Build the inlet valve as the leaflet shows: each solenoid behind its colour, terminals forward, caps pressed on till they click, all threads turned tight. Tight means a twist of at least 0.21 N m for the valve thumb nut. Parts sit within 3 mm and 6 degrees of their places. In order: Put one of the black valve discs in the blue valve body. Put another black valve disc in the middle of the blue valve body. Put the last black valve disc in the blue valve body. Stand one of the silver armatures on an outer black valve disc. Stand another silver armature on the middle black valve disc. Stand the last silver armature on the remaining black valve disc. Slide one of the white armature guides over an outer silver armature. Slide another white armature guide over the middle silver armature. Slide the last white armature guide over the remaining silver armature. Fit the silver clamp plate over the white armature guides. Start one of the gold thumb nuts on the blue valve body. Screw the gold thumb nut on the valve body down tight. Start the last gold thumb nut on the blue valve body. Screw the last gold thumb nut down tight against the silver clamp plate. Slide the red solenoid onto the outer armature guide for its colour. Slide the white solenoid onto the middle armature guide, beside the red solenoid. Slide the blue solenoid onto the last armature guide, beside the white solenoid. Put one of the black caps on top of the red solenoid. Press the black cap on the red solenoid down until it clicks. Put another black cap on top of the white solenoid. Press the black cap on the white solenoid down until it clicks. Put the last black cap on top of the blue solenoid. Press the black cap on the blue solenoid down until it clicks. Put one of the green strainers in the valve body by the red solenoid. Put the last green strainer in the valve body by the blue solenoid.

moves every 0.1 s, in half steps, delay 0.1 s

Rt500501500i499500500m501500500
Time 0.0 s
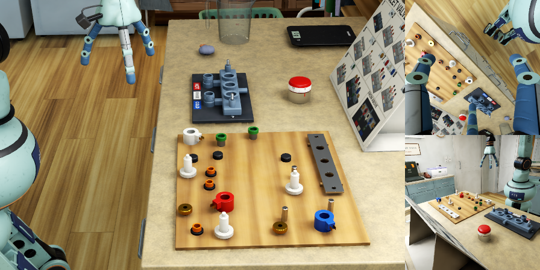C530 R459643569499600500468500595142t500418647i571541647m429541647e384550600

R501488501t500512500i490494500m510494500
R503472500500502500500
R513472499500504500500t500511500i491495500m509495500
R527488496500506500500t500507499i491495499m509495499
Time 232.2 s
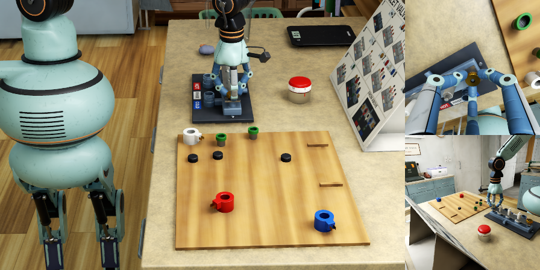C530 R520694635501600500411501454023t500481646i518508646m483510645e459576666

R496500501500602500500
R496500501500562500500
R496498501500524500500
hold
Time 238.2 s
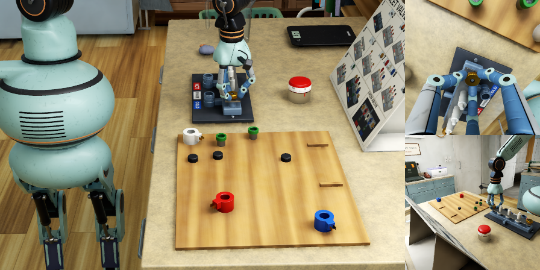C530 R519694635500600499401500512023t500480647i518508646m483510646e459576666

R499500501500466500500t500496500i504503500m496502500
R499496501500434500500
R500494500500408500500i502501500
R500494500500394500500i500501500
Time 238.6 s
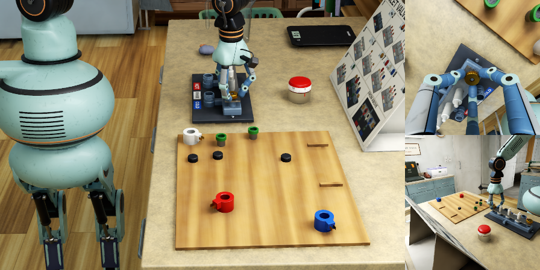C530 R519694635500600500401500483032t500476647i522510646m480512646e458576666

R500494500499390501500i500501500m499501500
R500496500499390501500i500502500m499500500
R500500500500392500500i500502500
R501504499500390500500
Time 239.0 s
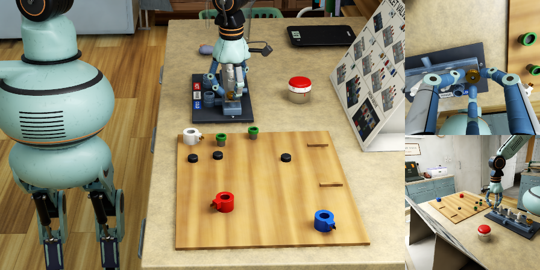C530 R519693635500600500445500417034t500475647i522511646m479513647e458576666

R501506499499392499500
R500506500499392499500
R499506501499400501500t500499500
R500506500499436501500
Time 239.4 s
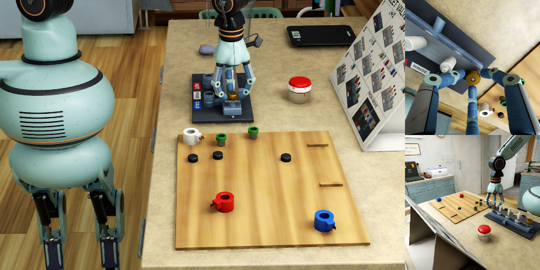C530 R519694635501600500524500403034t500475647i522513646m478512647e458576666

hold
R500500500
hold
hold
Rt500505500i496498500m504498500
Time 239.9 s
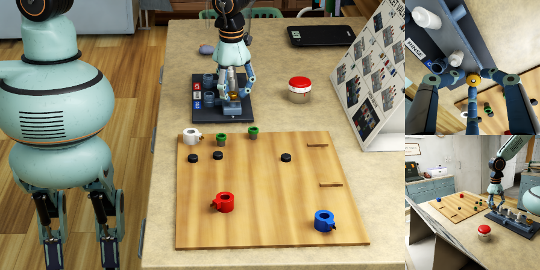C530 R519694635500600500550500414034t500475647i522513646m478512647e459576666

hold
Rt500505500i496498500m504498500
R500500500500502500500t500505500i498499500m504497500
Rt500505500i500501500m502499500
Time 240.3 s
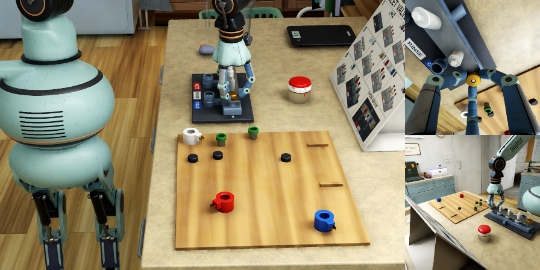C530 R519694635500600500550500413027t500480647i520511647m481511647e459576666

R500500500500504500500t500501499i498499499
R500500500500510500500t500508496i487493494m512493494
R500500500501524499500t500516491i477487487m522487487
R500500500501554499500
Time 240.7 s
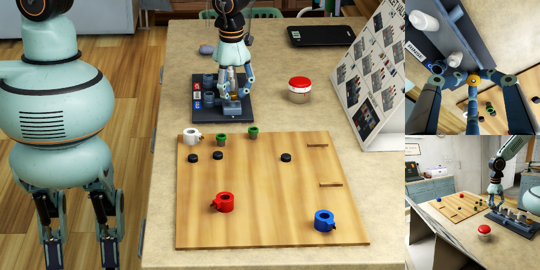C530 R519694635500600500544500410024t500481646i519510646m483510647e459576666

R500500500501582501500m520487487
R500498500501596501500t500517492i475490487m520485487
R500498500500594500500t500519490i471491484m520482484
R501498499500558500500t500521488i468492481m521478482
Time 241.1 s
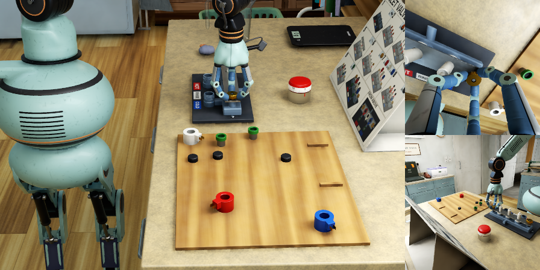C530 R519695635500600500485500401023t500482646i521505646m488513646e459577666

R501498499500522500500t500522488i466493481m520477482
Ri467496482m519474482
Ri468497483m520473482
R497498500500502500500i468498483m519472481
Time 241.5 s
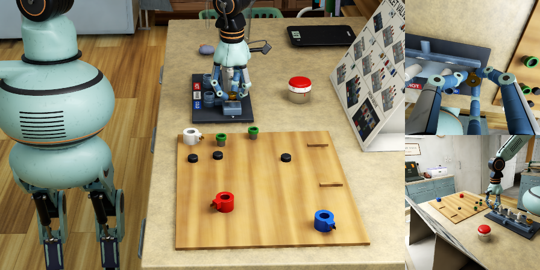C530 R519695635500600500468500405022t500482646i520503645m488515646e459577666

R497498500500518500500
R497498500500534500500t501522488i467500483m519470481
R497498500500526500500
Rt501521488i465502483m519470480
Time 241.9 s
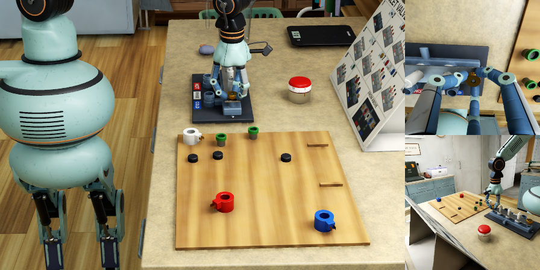C530 R519695635500600500454500411021t500483646i520503645m485511646e459577666

Rt501520488i464503482m522475480
hold
Rt501516492i472500487m521485486
Rt500505498i491499497m507493496
Rt500499500i501500500m500501500
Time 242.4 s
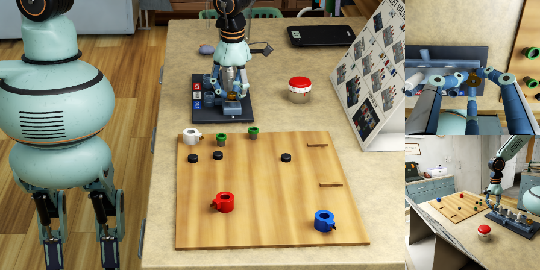C530 R520695635500600500453500412021t500483645i520504645m482509646e459577666

Rt500497500i503501500m498501500
Rt500496500i504503500m496502500
Rt500494500i503506500m495503500
R499496499t500494500i501509500
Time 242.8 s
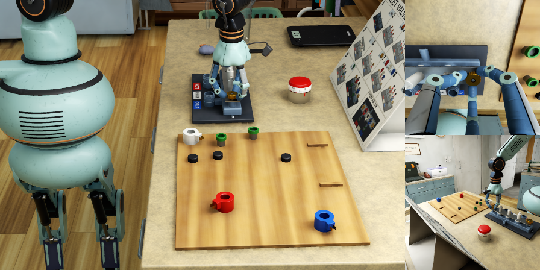C530 R519694635500600500453500412028t500479646i523504646m481511646e459577666

R500486500t500496500i499507501
R500474500i498504501
R500460500
R499452501i499501500
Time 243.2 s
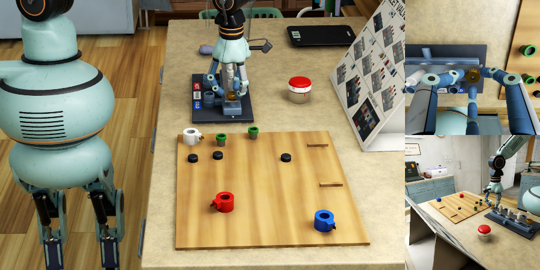C530 R519691635500600500453500412037t500474646i524512646m477513647e457575666

R500456500
R500468500
R500482500
hold
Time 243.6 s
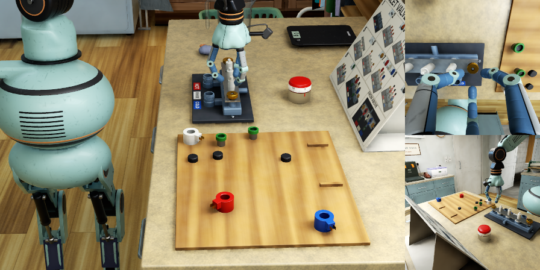C530 R519682635500600500453500412036t500474646i523513646m477513647e454572668

hold
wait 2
B499500500
B495500500
B488500500
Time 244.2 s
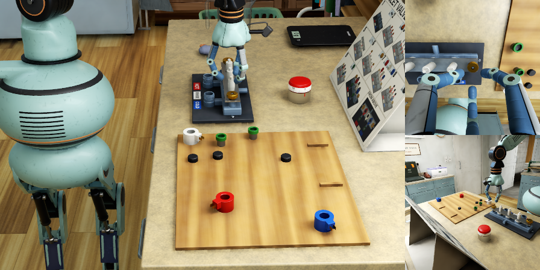C530 R519681635500600500453500412036t500474646i523513646m477513647e453571668

B479500500
B470500500
B462500500
B454500500
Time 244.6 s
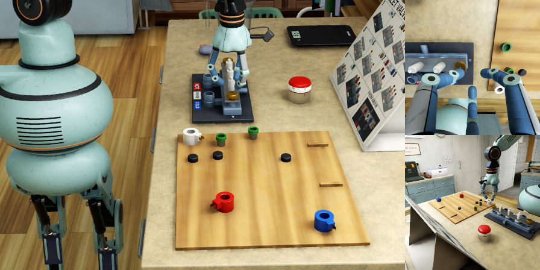C530 R519681625500600500453500412036t500474646i523513646m477513647e454571660

B448500500
B443499500
B439499500
B436500501
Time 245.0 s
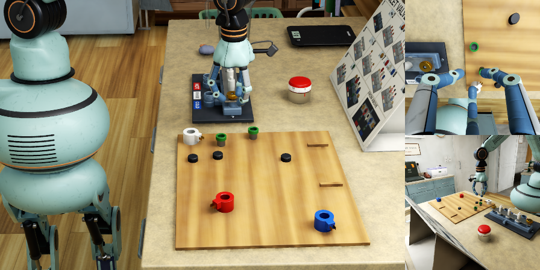C530 R520682601500600500453500412036t500474646i523513646m477513647e454571637

B433500501
B430500500
B430500500
B431499500
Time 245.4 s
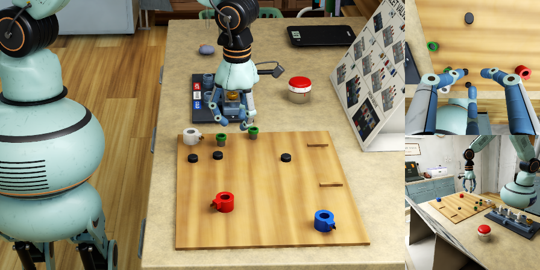C530 R520681571500600500453500412036t500474646i523513646m477513647e454571608

B434499500
B436500500
B441500501
B445500500
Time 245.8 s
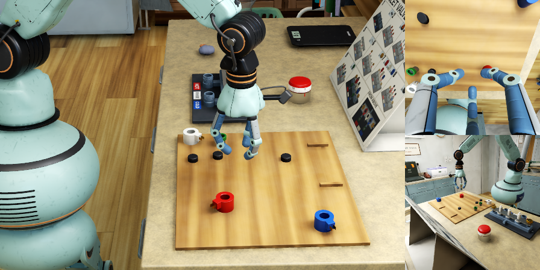C530 R521682542500600500453500412036t500474646i523513646m477513647e455571578

B451500500
B458500500
B466499500
B473499500
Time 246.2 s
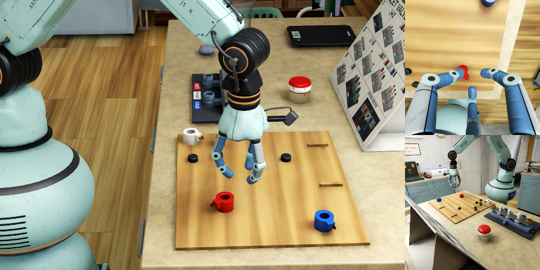C530 R521682521500600500453500412036t500474646i523513646m477513647e455571556

B482500500
B491500500
hold
hold
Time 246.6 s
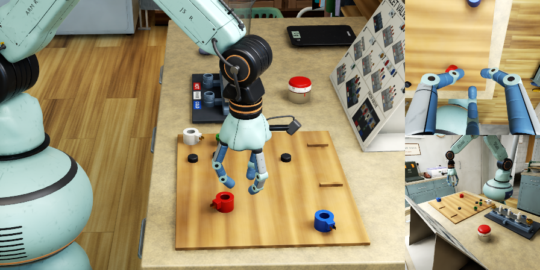C530 R521682515500600500453500412036t500474646i523513646m477513647e456571548

hold
hold
hold
R496500510500478500500t500487500i511506500m489506500
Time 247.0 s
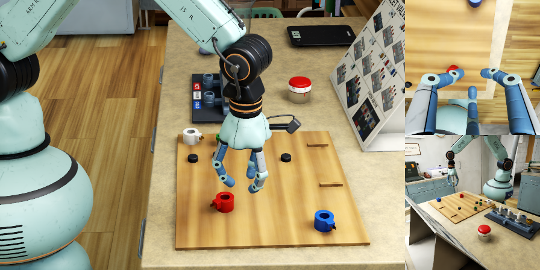C530 R521682515500600500453500412036t500474646i523513646m477513647e456571548

R490500518500456500500
R489498520500444500500
R492498514500438500500
R493500510500434500500i502501500
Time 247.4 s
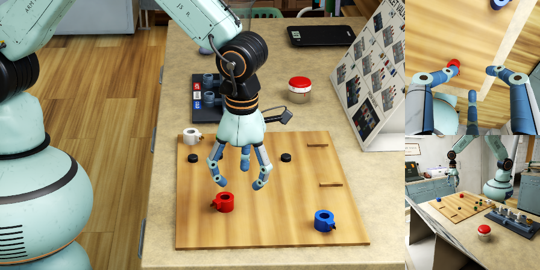C530 R520681519500600500485500401060t500461646i533519647m467519647e455570550

R494500508500434500500
R496500510500432500500
R496500510500434500500
R496500510500434500500
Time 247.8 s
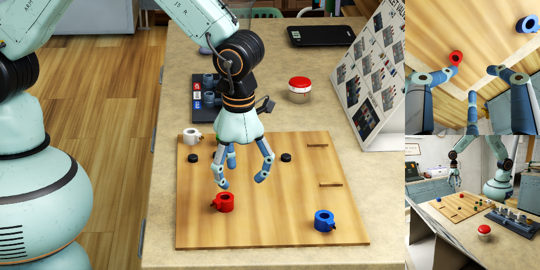C530 R518681521500600500535500406062t500461646i534519647m466519647e453569551

R494500508500434500500
R494500508500434500500
R494500508500434500500
R494500511500434500500
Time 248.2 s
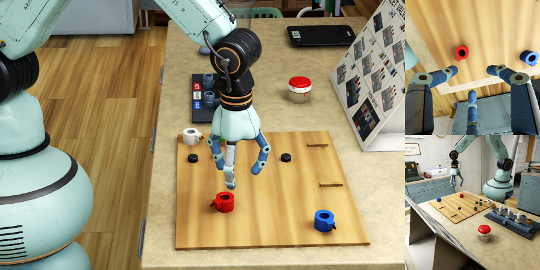C530 R517681523500600500576500435062t500461646i534519647m466519647e453568552

R494500511500434500500
R494498508499434499500
R494498508499434499500
R494500508499434501500
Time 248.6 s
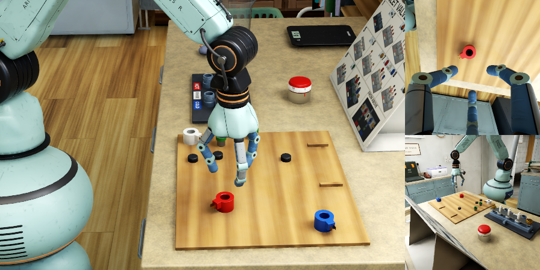C530 R516681525501600500598499480062t500461646i534519647m466519647e451567553

R496500510499436501500
R496500510500434500500
R496500510500434500500
R494500508500434500500
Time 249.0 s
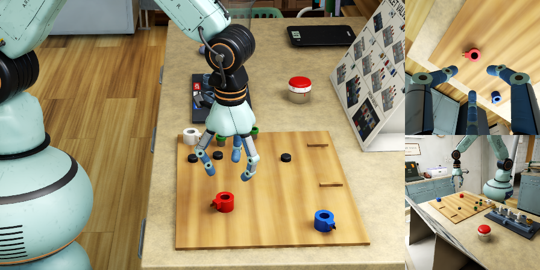C530 R515681527500600500596500529062t500461646i534519647m466519647e451566555

R494500508500434500500
R494500508500434500500
R496500510500434500500
R496500510500432500500
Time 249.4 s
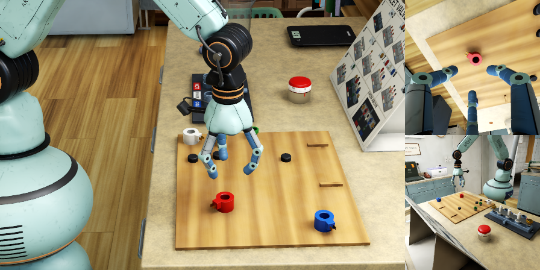C530 R514681529500600501570499572062t500461646i534519647m466519647e450566556

R494502508497434500500
R496506507497434500500
R496508507500434500500
R497512506500434500500
